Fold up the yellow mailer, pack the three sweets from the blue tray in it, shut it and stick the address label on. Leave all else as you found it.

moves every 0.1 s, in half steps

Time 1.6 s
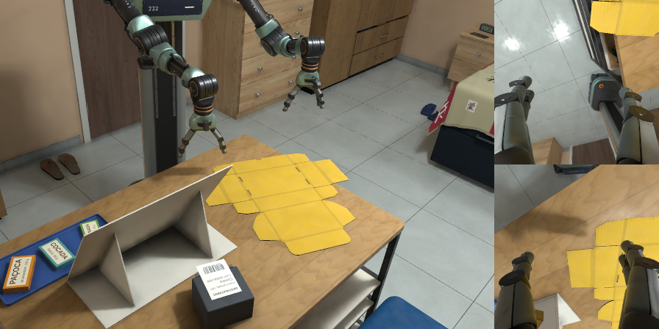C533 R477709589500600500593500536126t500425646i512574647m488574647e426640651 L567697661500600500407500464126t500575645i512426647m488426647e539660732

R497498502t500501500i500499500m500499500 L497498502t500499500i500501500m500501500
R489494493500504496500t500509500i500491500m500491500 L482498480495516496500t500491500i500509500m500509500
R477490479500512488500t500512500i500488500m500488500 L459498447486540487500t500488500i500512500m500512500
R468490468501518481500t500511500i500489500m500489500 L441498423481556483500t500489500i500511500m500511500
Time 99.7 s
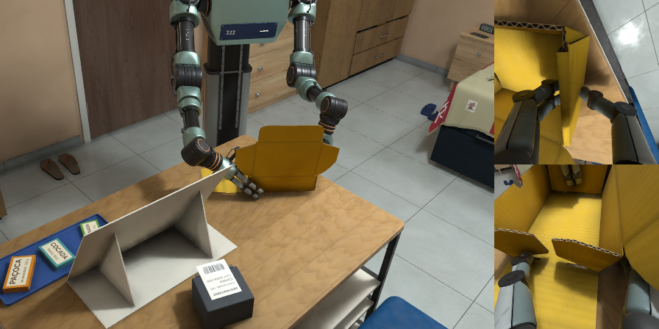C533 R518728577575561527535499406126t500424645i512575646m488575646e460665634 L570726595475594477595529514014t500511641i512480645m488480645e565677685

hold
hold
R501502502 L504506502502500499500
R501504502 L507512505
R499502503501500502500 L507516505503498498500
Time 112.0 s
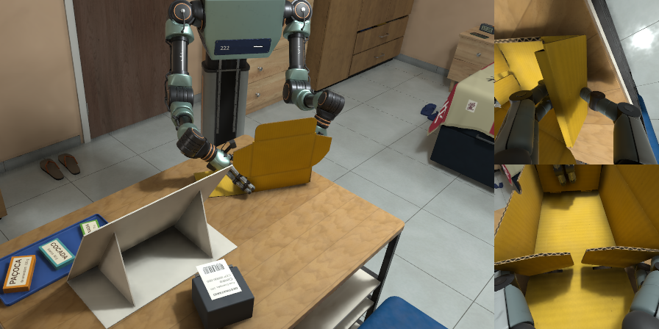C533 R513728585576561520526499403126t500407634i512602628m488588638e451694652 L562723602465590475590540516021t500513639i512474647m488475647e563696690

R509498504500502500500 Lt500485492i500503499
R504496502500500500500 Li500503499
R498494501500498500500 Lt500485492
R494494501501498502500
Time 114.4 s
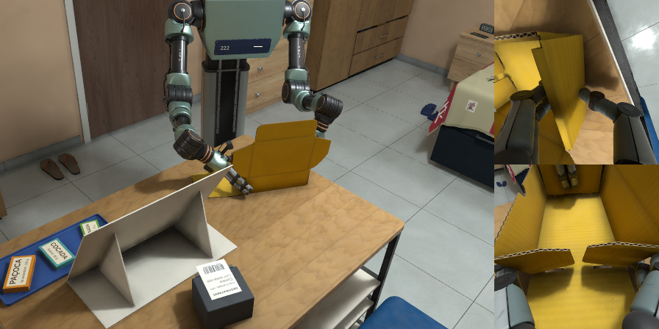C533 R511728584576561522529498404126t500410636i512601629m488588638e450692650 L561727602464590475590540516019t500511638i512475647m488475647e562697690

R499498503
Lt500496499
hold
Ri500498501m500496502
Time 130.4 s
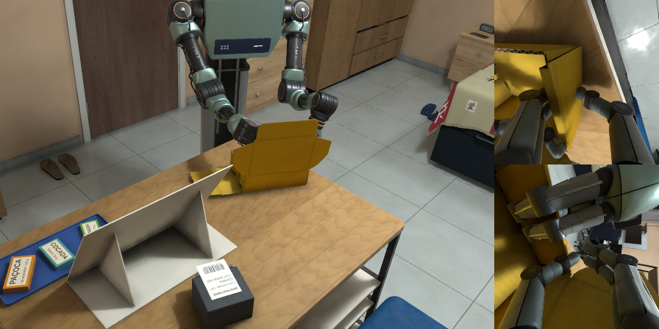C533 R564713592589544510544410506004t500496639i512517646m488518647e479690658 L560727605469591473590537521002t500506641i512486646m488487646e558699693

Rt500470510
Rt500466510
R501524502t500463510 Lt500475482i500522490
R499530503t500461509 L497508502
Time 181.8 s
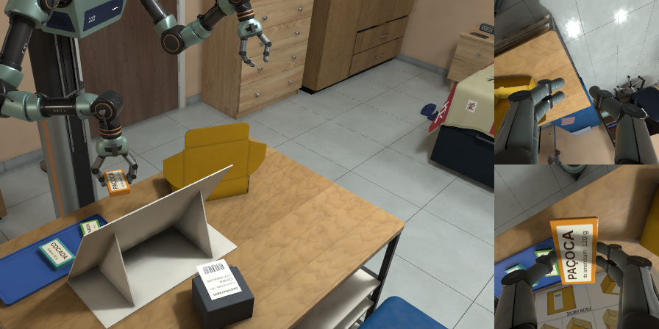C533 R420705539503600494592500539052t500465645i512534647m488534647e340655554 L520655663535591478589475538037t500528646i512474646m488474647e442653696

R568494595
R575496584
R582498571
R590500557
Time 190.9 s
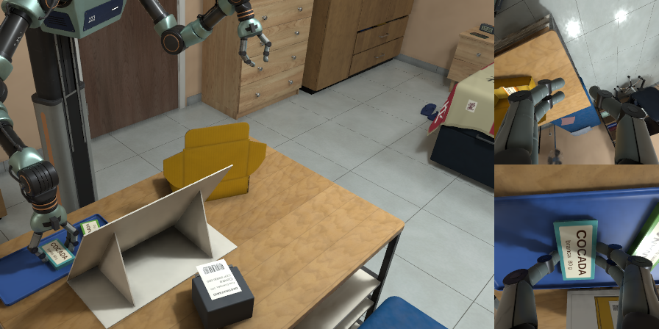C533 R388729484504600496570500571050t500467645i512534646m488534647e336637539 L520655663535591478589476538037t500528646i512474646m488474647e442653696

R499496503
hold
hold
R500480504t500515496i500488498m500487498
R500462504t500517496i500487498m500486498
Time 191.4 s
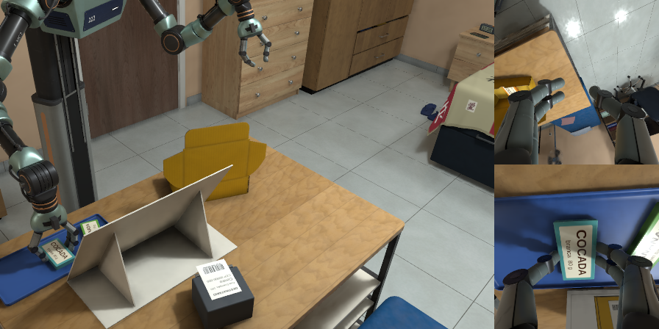C533 R388729484504600496570500571050t500467645i512534646m488534647e335636538 L520655663535591478589476538037t500528646i512474646m488474647e442653696

R502440508500502500500
R509428520500504500500
R527434551500508500500i500487498m500486497
R544444581500512500500
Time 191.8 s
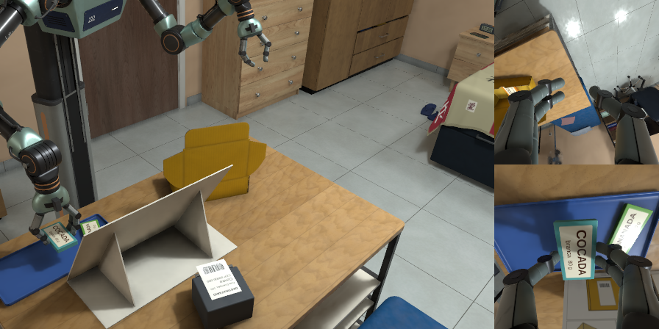C533 R390716487504600496572500570050t500467645i512534646m488534647e329623532 L520655663535591478589475538037t500528646i512474646m488474647e442653696

R553454594500514500500
R556458599500514500500
R557468601501516497500
R557476601501516497500
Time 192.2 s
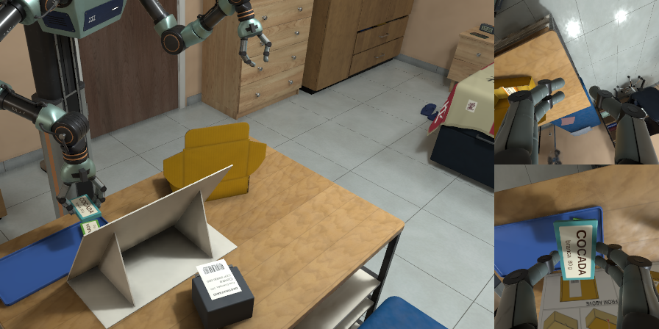C533 R404707510503600495579500561050t500467645i512534646m488534647e329622532 L521655663535591478589476538037t500528646i512474646m488474647e442653696

R558486603500516500500
R559492604500516500500
R559494604500516500500
R560494602499516498500
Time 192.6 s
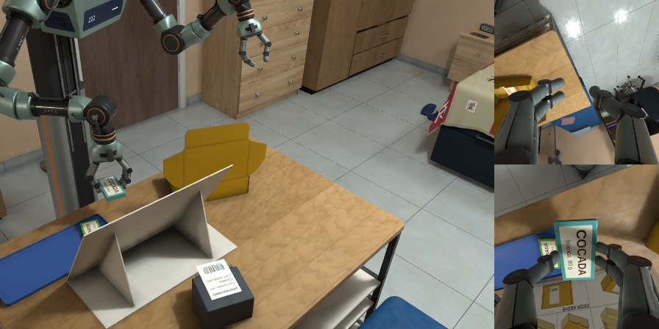C533 R417705532503600495586500551050t500467645i512534647m488534647e337648547 L520655663535591478589475538037t500528646i512474646m488474647e442653696

R560494602499516498500
R562496601500516500500
R572498590500512500500
R581498574500508500500
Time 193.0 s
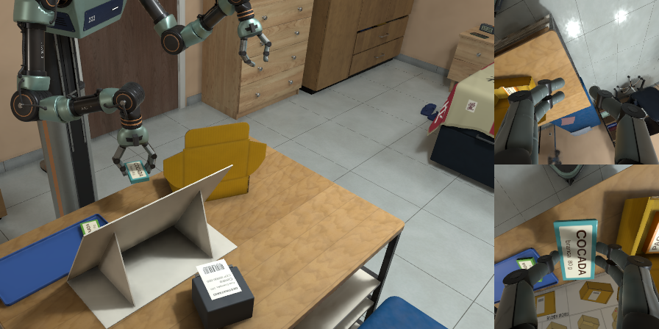C533 R432704552503600494591500541050t500467645i512534647m488534647e355667573 L520655663535591478589475538037t500528646i512474646m488474647e442653696

R587502556
R592504545
R594504536
R593504535
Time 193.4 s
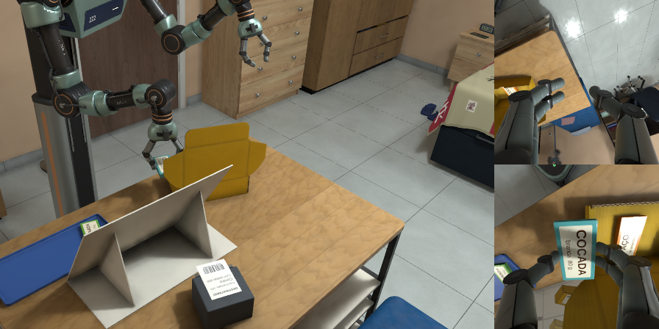C533 R449705561502600494592500539050t500467645i512534647m488534647e377668590 L521655663535591478589476538037t500528646i512474646m488474647e442653696

R592504537
R593502539
R592502537
R585502532
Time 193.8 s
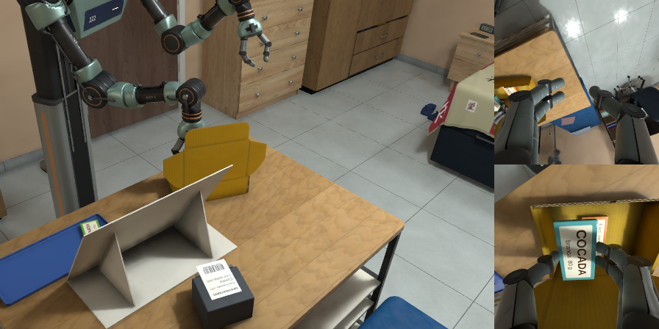C533 R473707570502600494592501539050t500467645i512534647m488534647e396661597 L521655663535591478589476538037t500528646i512474646m488474647e442653696

R550500520
R516498507499500498500
hold
hold
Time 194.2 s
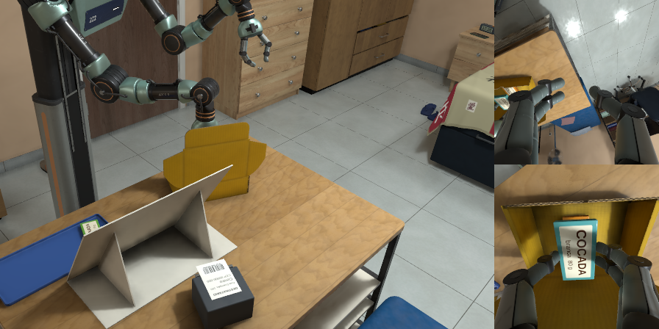C533 R480707573502600493592501539050t500467645i512534647m488534647e402657598 L521655663535591477589476538037t500528646i512474646m488474647e442653696

hold
hold
R499500498
R498500497
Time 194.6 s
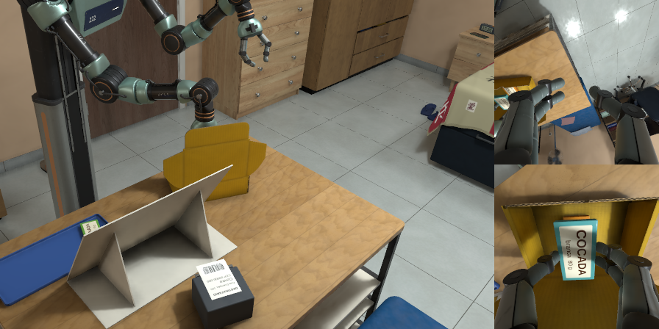C533 R480707573503600494592500540050t500467645i512534647m488534647e402657598 L521655663535591477589476538037t500528646i512474646m488474647e442653696

hold
hold
hold
hold
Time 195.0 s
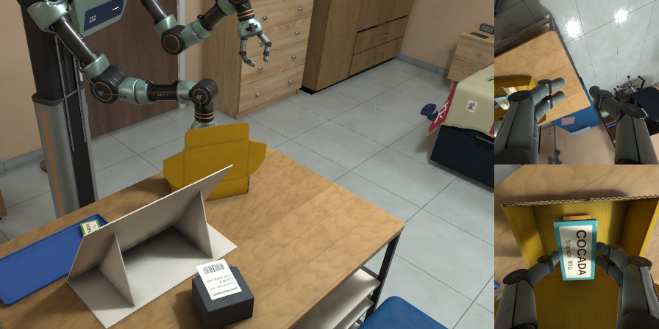C533 R480708572503600494592500539050t500467645i512534647m488534647e402657597 L521655663535591477589476538037t500528646i512474646m488474647e442653696

R503534498
R506568494
R503570494
R502554495
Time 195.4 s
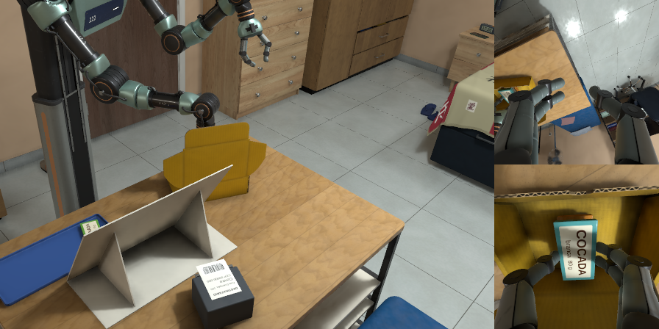C533 R481720571502600494592501539050t500467645i512534647m488534647e403657596 L521655663535591477589476538037t500528646i512474646m488474647e442653696

R499538498
R497524499
R498510501
hold
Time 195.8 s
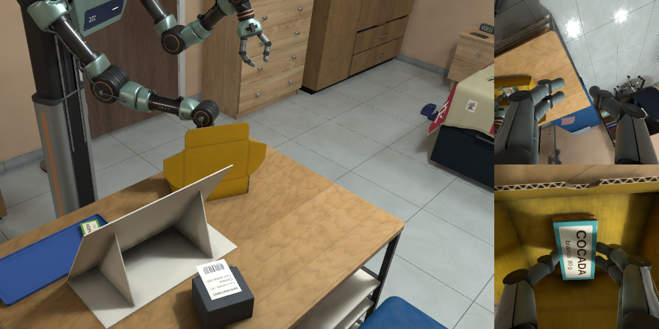C533 R481725571503600493592500539050t500467645i512534646m488534647e403656595 L520655663535591477589476538037t500528646i512474646m488474647e442653696

hold
hold
Rt500509498i500493499m500493499
R496500500t500501500i500500501m500500501
R496498500t500499500i500502500m500502500
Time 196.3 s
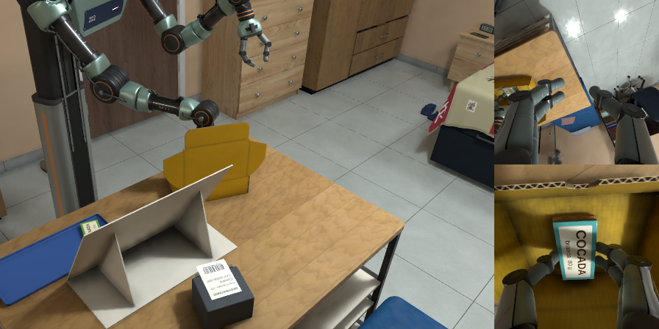C533 R481725571503600494592500539051t500466645i512534647m488534647e403656595 L520655663535591477589476538037t500528646i512474646m488474647e442653696

R496494500t500498500i500503500m500503500
R496478500t500497500i500504500m500504500
R497458502t500491500i500507500m500507500
R490432503t500492500i500505500m500505500
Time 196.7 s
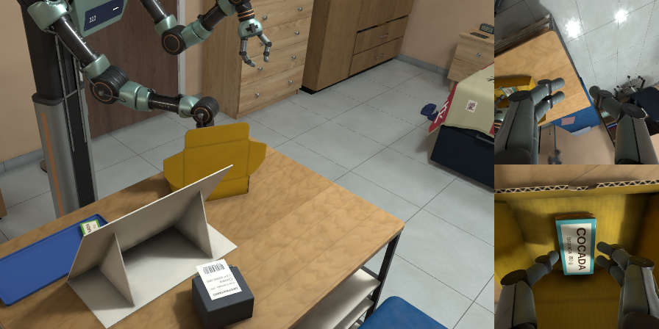C533 R481721571503600494592500539059t500462645i512539647m488539647e402657595 L521655663535591477589476538037t500528646i512474646m488474647e442653696

R478418501
R445434488t500498500
R410460471
R384482458
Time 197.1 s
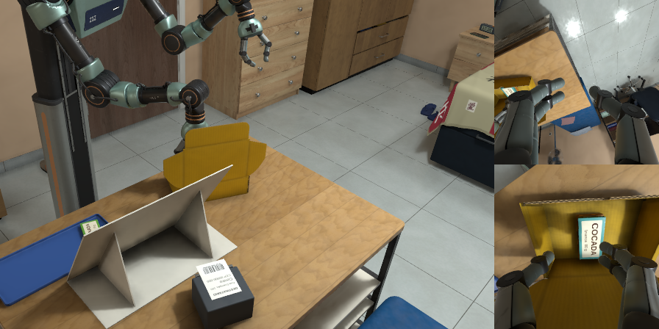C533 R470707568503600493592500539068t500457645i512542647m488542647e393662596 L521656664534591477589476538037t500528646i512474646m488474647e442653696

R378494454
R379498453
R381498452
R386500440
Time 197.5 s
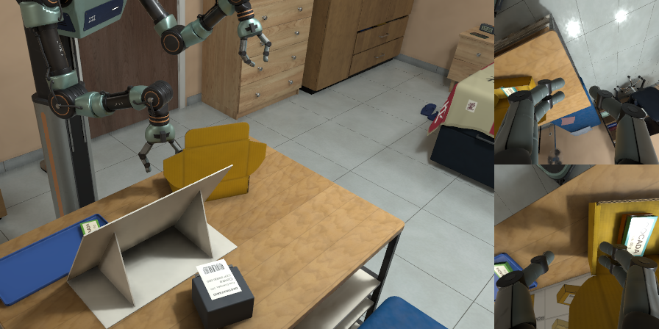C533 R445706558503600493592500539068t500457645i512542647m488542647e369669585 L520655663534591477589476538037t500528646i512474646m488474647e442653696

R396502426501498502500
R414502409501496502500
R428502396503496501500
R434504391503496501500
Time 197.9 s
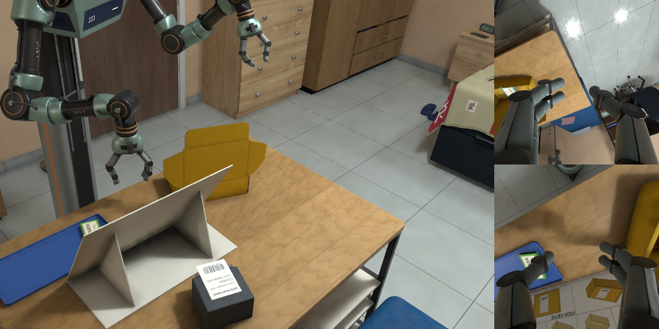C533 R427707543503600494591500541068t500457645i512542647m488542647e346659559 L520655663535591477589476538037t500528646i512474646m488474647e442653696

R438506390501494502500
R442514397500494500500
R445522407500494500500
R445530411500496500500
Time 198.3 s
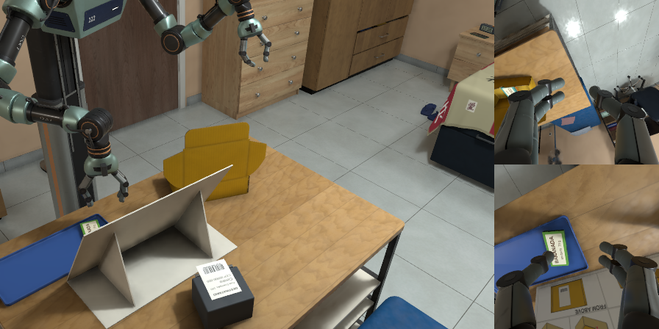C533 R412711517502600495589500545068t500457645i512542647m488542647e335641542 L520655663535591477589476538037t500528646i512474646m488474647e442653696

R453530421500496500500
R470518450
hold
R499498503
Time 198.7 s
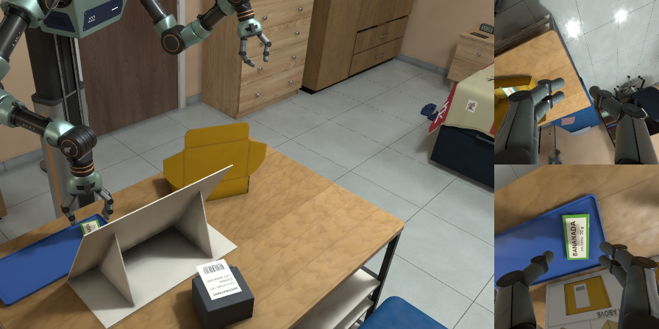C533 R406715505502600496588500547068t500457645i512542647m488542647e334637539 L520655663535591478589476538037t500528646i512474646m488474647e442653696

hold
R498502504t500504500i500496500m500496500
R497522502i500497500m500497500
R497542502t500503500i500497500
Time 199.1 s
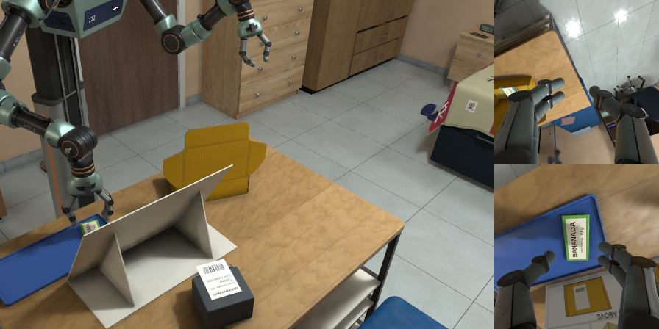C533 R406717506502600495588500547063t500459645i512540647m488540647e334639540 L520655663535591478589476538037t500528646i512474646m488474647e442653696

R498544501500502500500t500505499i500496499m500496499
R499536503t500501500i500499500m500499500
R499532503
R499528503m500501500
